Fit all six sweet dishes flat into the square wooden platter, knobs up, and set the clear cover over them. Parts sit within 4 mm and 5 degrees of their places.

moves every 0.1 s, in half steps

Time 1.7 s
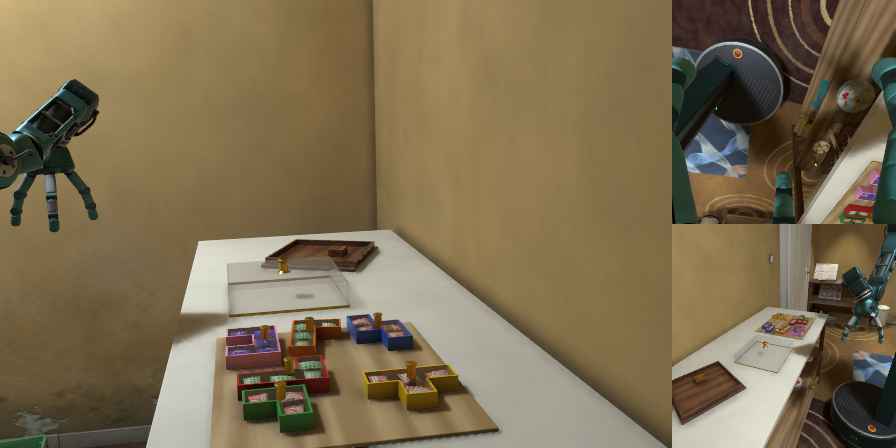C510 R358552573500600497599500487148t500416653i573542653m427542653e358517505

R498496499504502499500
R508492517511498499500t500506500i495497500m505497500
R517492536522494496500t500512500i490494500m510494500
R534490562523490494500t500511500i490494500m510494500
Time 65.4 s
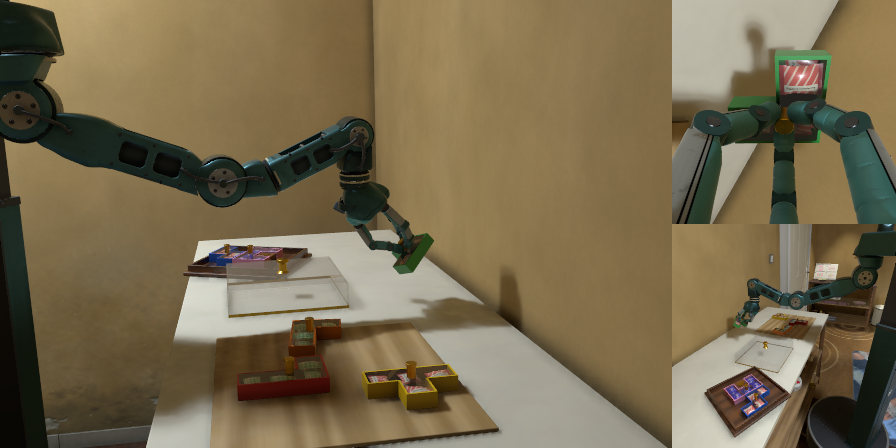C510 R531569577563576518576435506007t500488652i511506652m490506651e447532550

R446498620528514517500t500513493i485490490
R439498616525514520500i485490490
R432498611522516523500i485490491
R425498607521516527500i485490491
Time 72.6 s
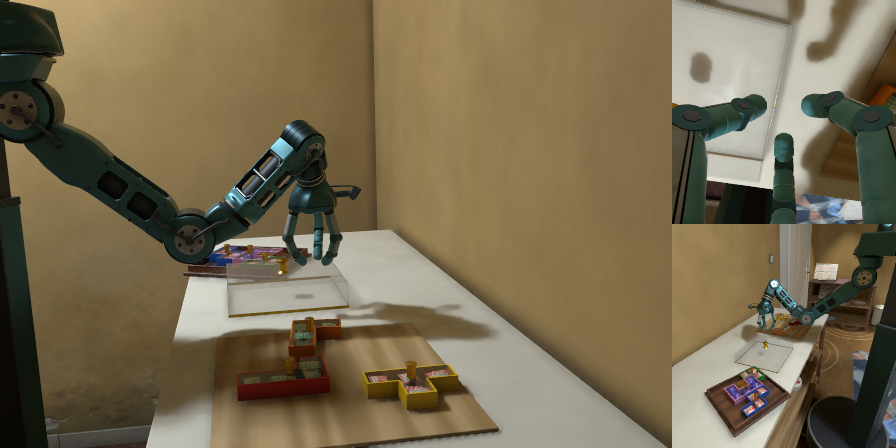C510 R489574566501600500484501401035t500474652i522513652m477513653e433556541

R528500375499536502500
R520502373499536502500
R512504372498534499500
R500514379498534499500
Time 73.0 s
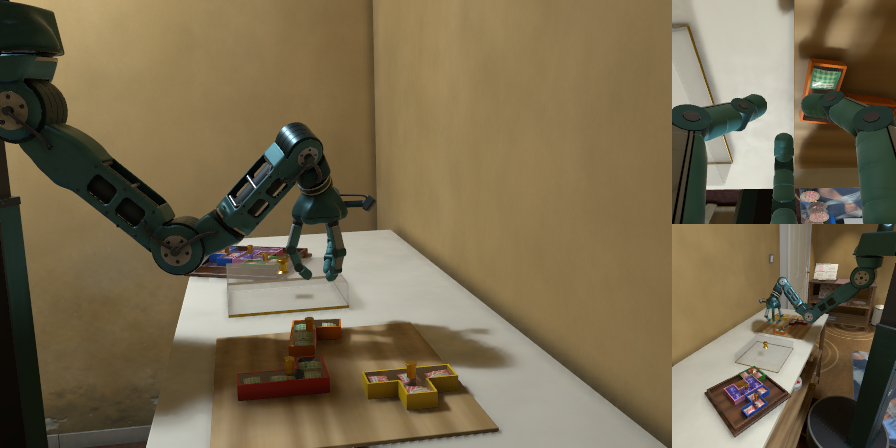C510 R492574539500600500459501409035t500474652i522513652m477513653e433557527

R490524391498532499500
R484534412500526500500
R481536436500518500500
R482536463498510501500
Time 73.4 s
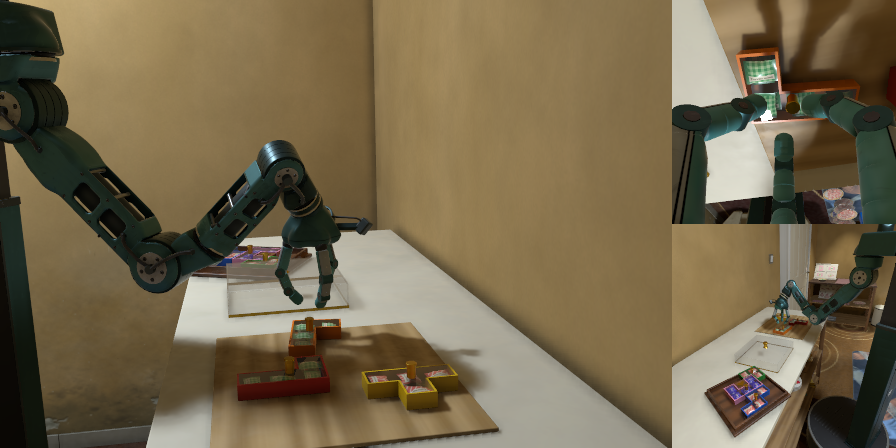C510 R488581523500600501444501417035t500474652i522513652m477513653e427562518

R484530483498506501500
R491518495
hold
hold
hold
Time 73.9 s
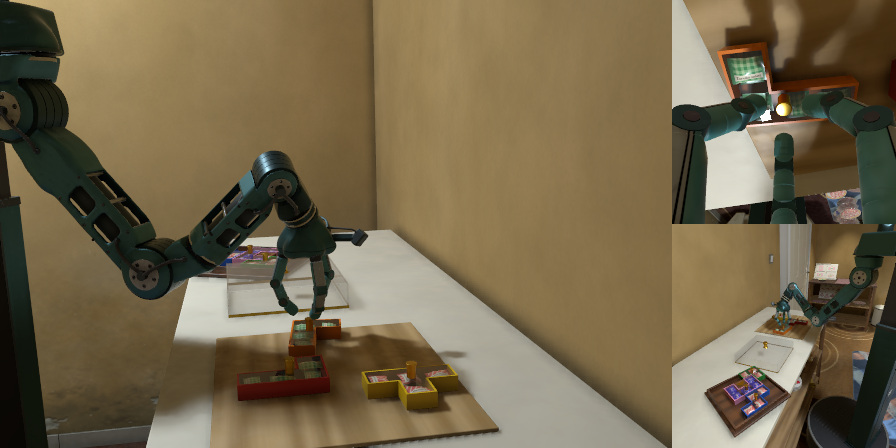C510 R487585522500600500443500418035t500474652i522513652m477513653e424565518

R500510500t500504500i496498500m505497500
R500520500
R498528499t500504500i496497500m505497500
R500528500501500498500t500504500i496497500m505497499
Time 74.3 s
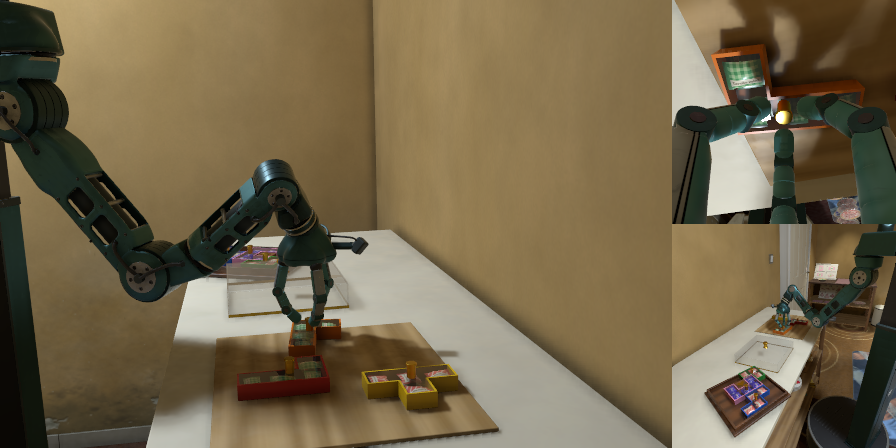C510 R487589522500600500443500418025t500479652i518511653m482510653e422566518

R500522500t500504500i496497500m505497499
R500514500t500504500i496497500m505497500
Rt500504500i495497500m504498500
Rt500504500i495497500m504498500
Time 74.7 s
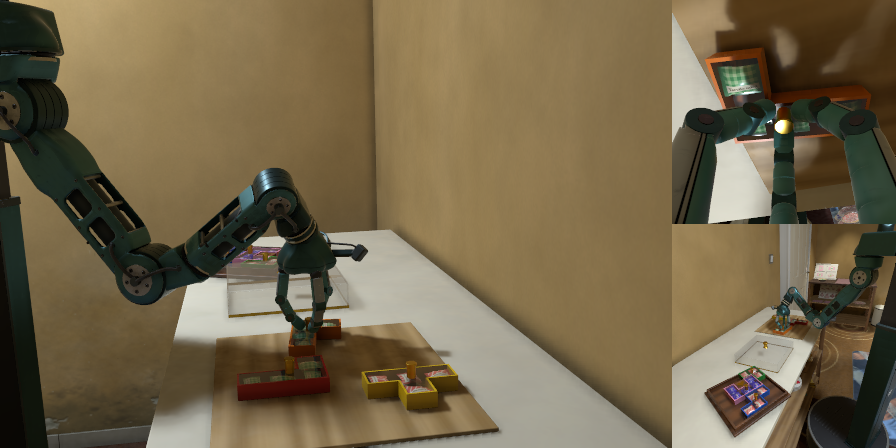C510 R487591522501600500443500418014t500484652i513508653m488507653e421567518

Rt500504500i495497500m504497500
Rt500504500i495497500m505497500
Ri500500499m500500499
Rt500504498i493496496m507496496
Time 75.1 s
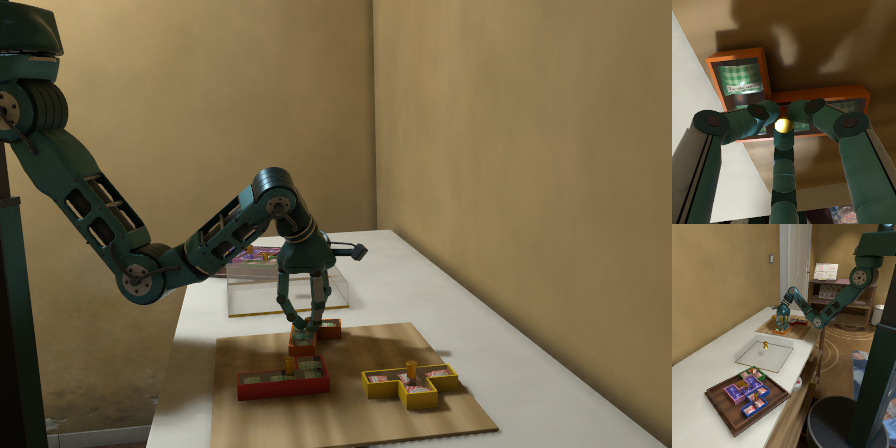C510 R487591522501600500443500418010t500486653i512507653m488507653e421567518

Rt500509495i487492492m513493492
Rt500512493i482490489m518490489
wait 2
R502482499m516491490
R508462502500498500500
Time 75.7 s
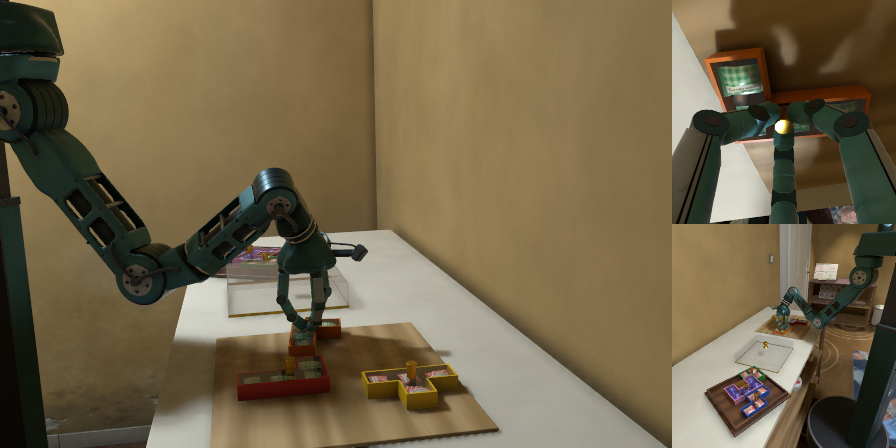C510 R487590522500600500443500418007t500488652i510506652m490506652e421567518

R521438512500496500500
R533424528500492500500
R540420557500486500500
R536426585500480500500
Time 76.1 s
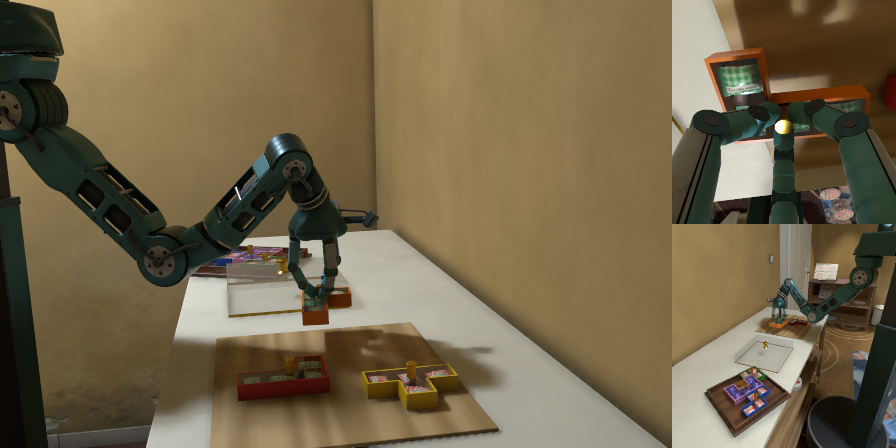C510 R493576527501600500448500415007t500488652i510506652m490506652e432558520

R521446608500474500500
R507466621500472500500
R489484624500472500500
R476492624500474500500
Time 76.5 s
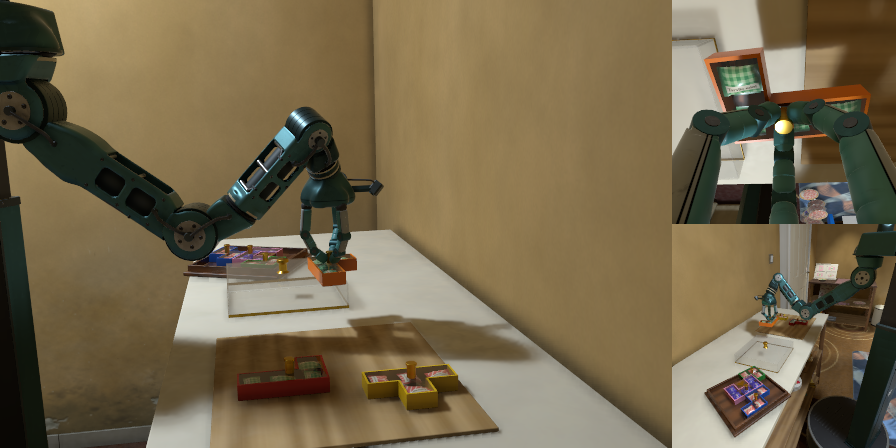C510 R495568551500600500465500406007t500488652i510506652m490506652e438552532

R464498623502474501500
R458498621502474499500
R449498617502474499500
R444500613500474500500
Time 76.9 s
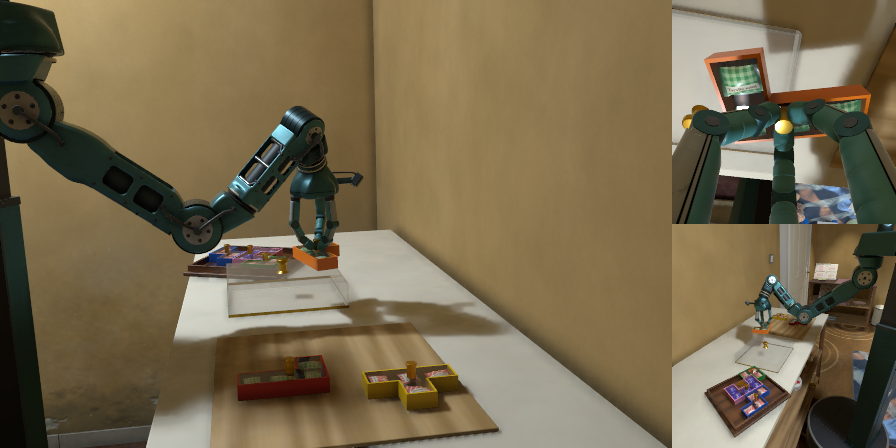C510 R487567577501600500483500401007t500488652i510506652m490506652e435552546

R437500611500474500500
R431500607502476501500
R426500603502474501500
R421500600500474500500
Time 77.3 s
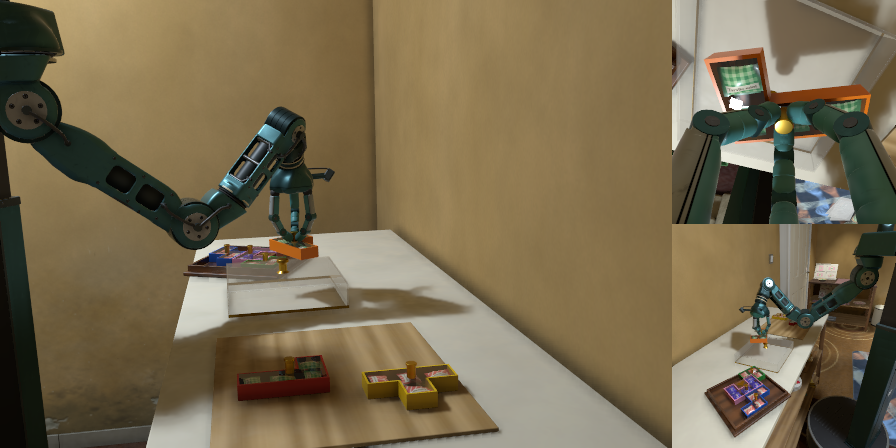C510 R474568600501600500502500400007t500488652i510506652m490506652e429553559

R416500596500474500500
R412498593502472501500
R407498590502470501500
R405498585502470501500
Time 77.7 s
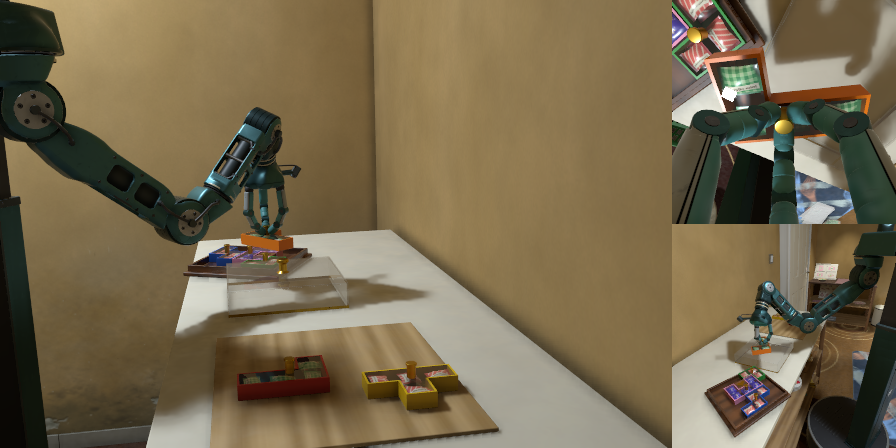C510 R456568620501600500522500402007t500488652i510506652m490506652e421553570

R403500582500470500500
R403500582500468500500
R406502585499466502500
R412508589501466502500
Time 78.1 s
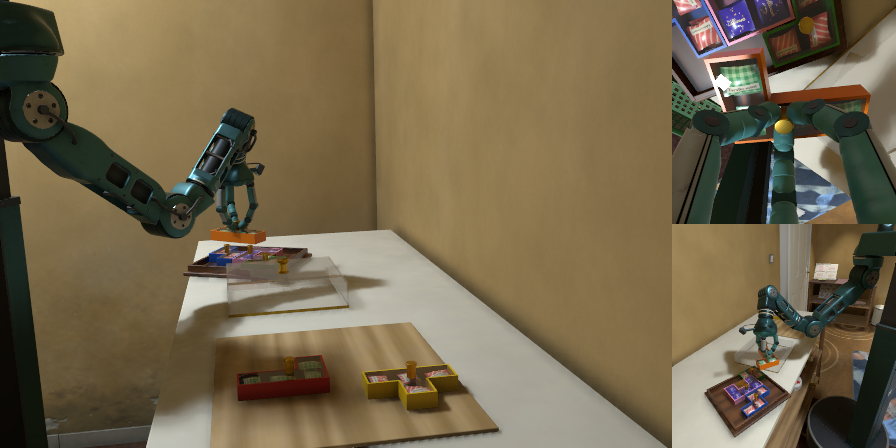C510 R436568638501600500544499410007t500488652i510506652m490506652e412552581

R423522584502468501500
R439536574502474501500
R461550547502484501500
R479556521502492501500
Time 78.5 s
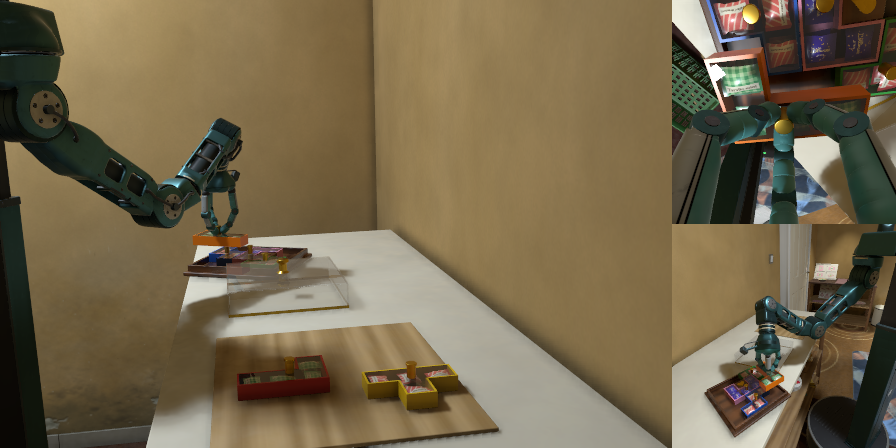C510 R423575653500600500560500420007t500488652i510506652m490506652e405549588

R493550504
R500536500
R502516499
Ri483492490m517492490
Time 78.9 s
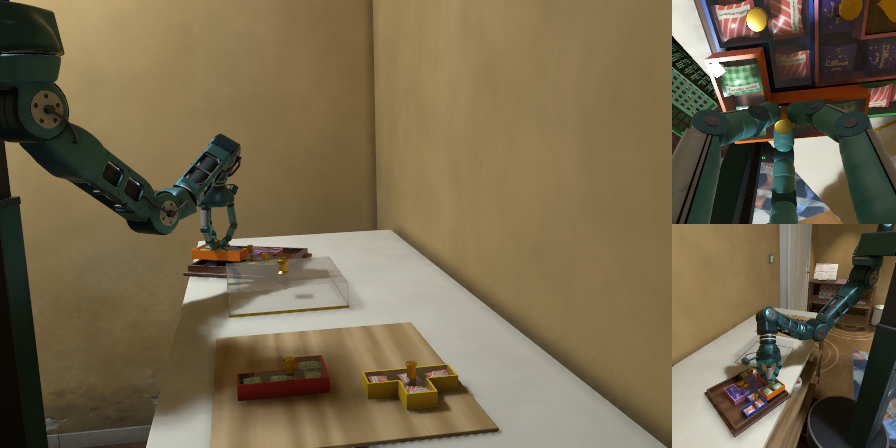C510 R422583654500600500561500421007t500488652i510506652m490506652e403552587

R501500498
Ri483492490m517492490
Ri483492490m517492490
Ri483492490m517492490
R498500499498498499500i483492490m517492490
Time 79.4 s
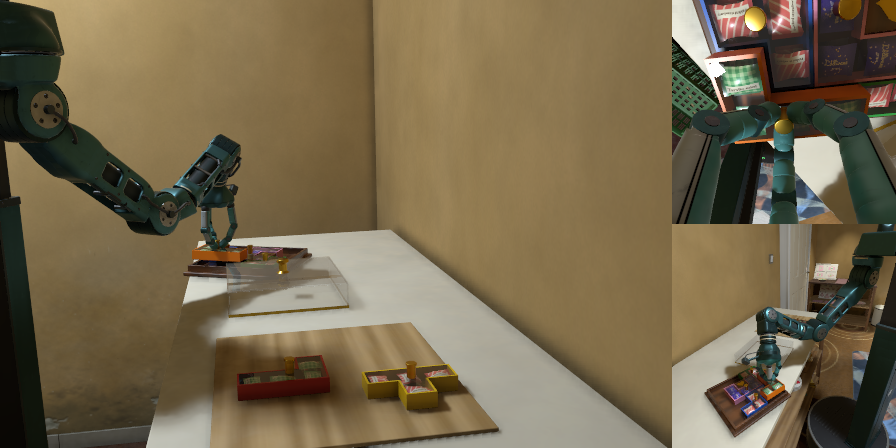C510 R422583653500600501561500421007t500488652i510506652m490506652e403552586

Ri483492490m517492490
R499502498498498499500i483492490m517492490
R499504498i483492490m517492490
R498508499i483492490m517492490
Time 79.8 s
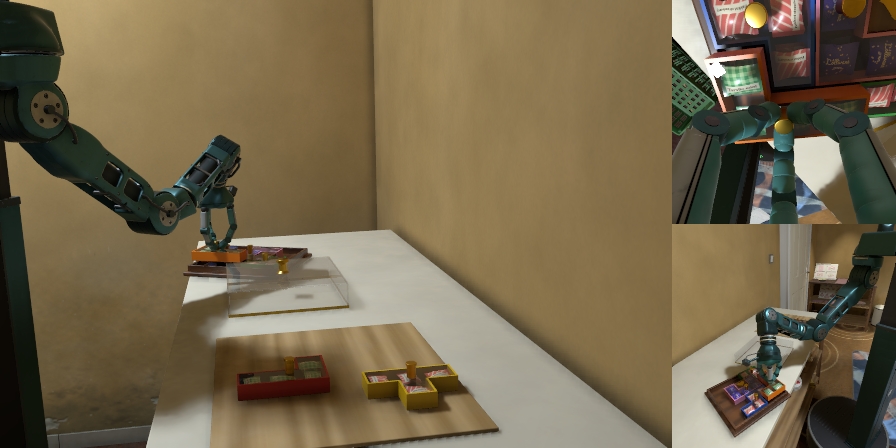C510 R422584653501600499562499421007t500488652i510506652m490506652e403552587

R500514500i483492490m517492490
R500520500i483492490m517492490
R501522498i483492490m517492490
R500520500i483492490m517492490
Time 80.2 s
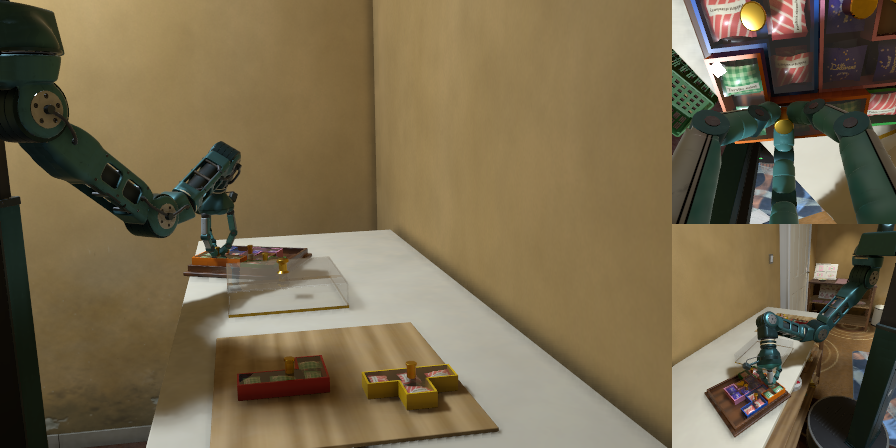C510 R422588653501600499562499421007t500488652i510506652m490506652e403553586

R500518500i483492490m517492490
R500512500i483492490m517492490
Ri483492490m517492490
Ri483492490m517492490
Ri483492490m517492490
Ri483492490m517492490
Rt500505497i491496495m509496495
Rt500501500i499500500m501500500
Rt500499500i501500500m499500500
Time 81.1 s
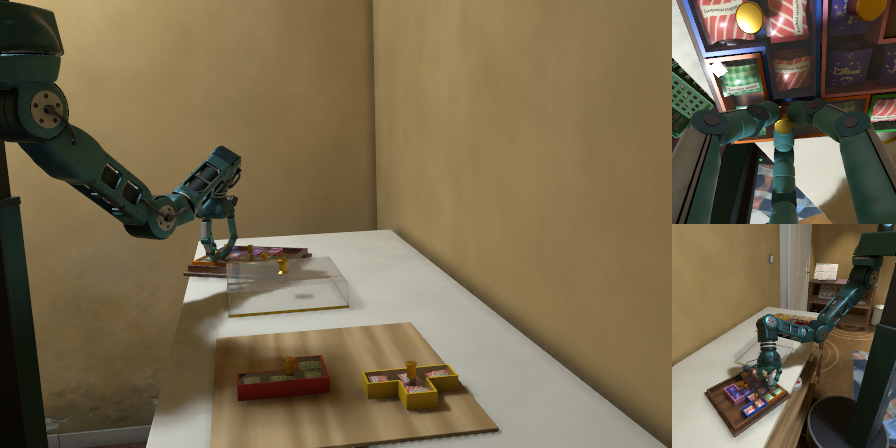C510 R422590653501600499562499421009t500487652i511506653m489506653e403554585

Rt500499500i501501500m499501500
Rt500498499i502501499m498501499
Rt500497500i502501500m498501500
Rt500491500i509505500m491505500
Rt500491500i509505500m491505500
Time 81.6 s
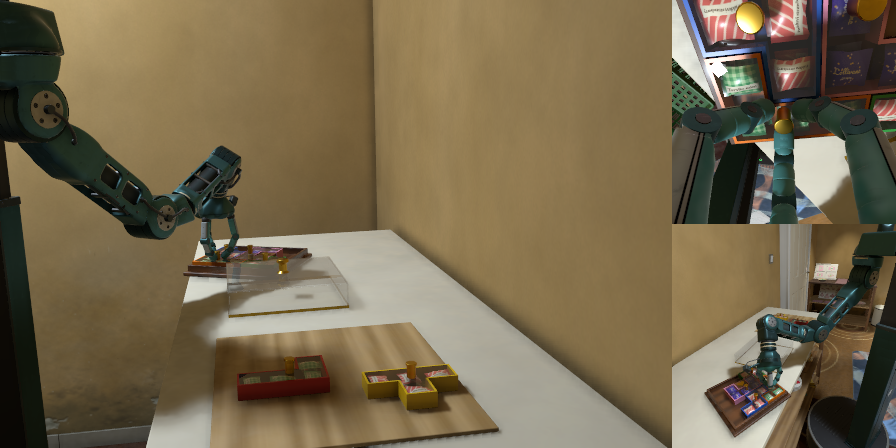C510 R422590653501600499562499421022t500480652i516509652m484509652e403554585

Rt500493500i509505500m491505500
Ri504502500m496502500
hold
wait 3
R500490500
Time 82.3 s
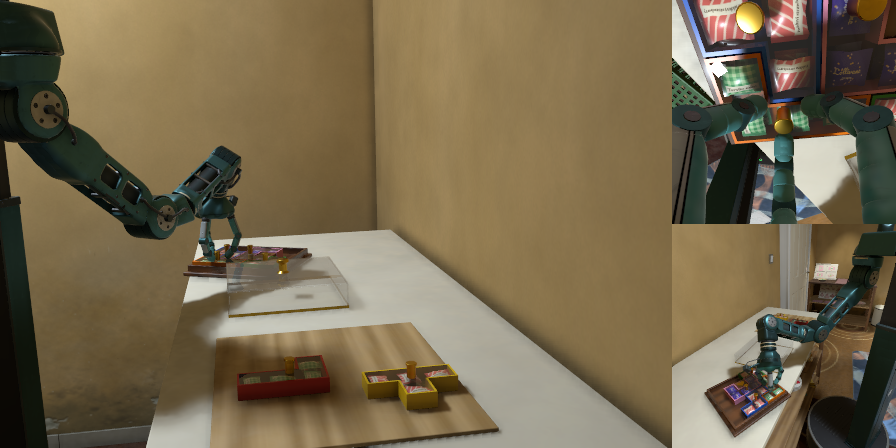C510 R422590653501600499562499421034t500475652i522513652m478513652e403554585

R500472500
R507450490501504498500
R519436470499510498500
R539438445499518498500
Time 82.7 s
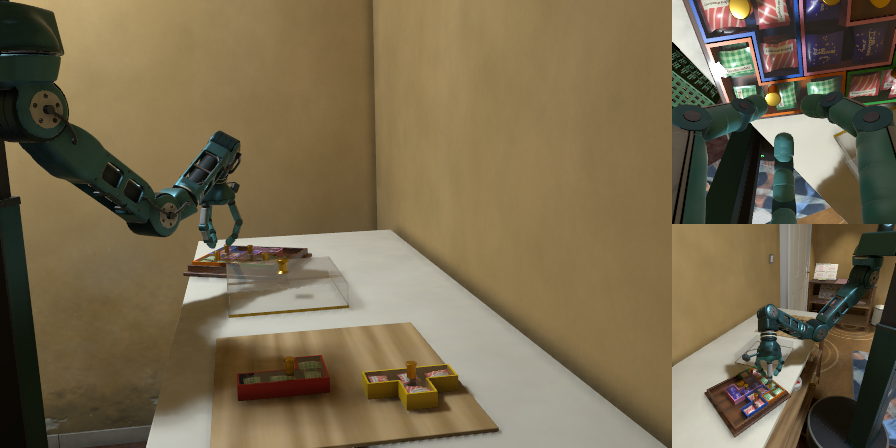C510 R425579649502600499558498418034t500475652i522513652m478513652e404553586

R557452419501526498500
R570472404501534498500
R576488397501536498500
R582498399499536496500
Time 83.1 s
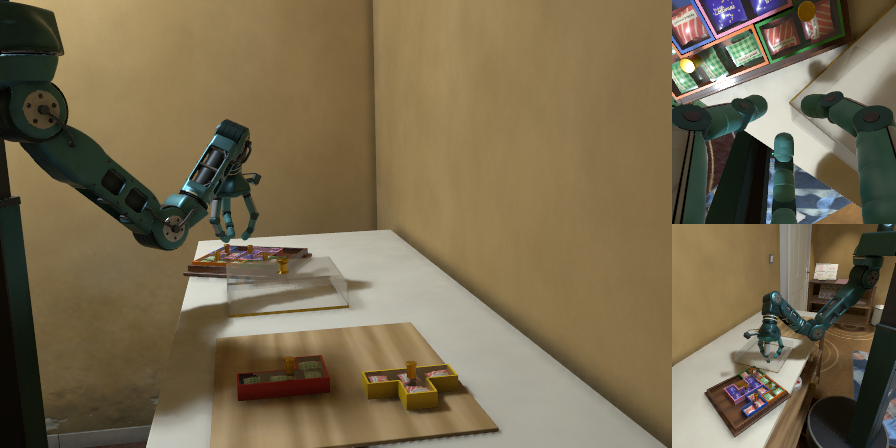C510 R439574630504600500537499407034t500475652i522513652m478513652e410558576

R584502404499536496500
R586500406499534496500
R586500404501534496500
R583500401501534496500
